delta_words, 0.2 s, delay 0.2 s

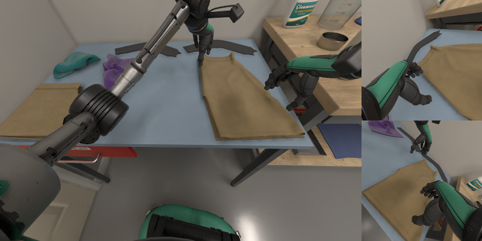R 263 281 280, -7 100 2, -31 -4 95, 68, tips 15 5 124, 21 88 126, 4 89 125, -13 89 122, -27 90 109. L 75 285 499, 0 100 2, -37 2 -93, 68, tips 15 -5 124, 21 -88 125, 4 -88 126, -12 -89 121, -27 -90 109. Base. Head 12 42. Camera 1205, -4 81 58, 100 5 0

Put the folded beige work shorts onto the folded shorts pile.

R away 1t500500500i500500500m500500500r500500500l500501500 L away 1t500500500i500500500m500500500r500501501l500498499 B479442578 E500500
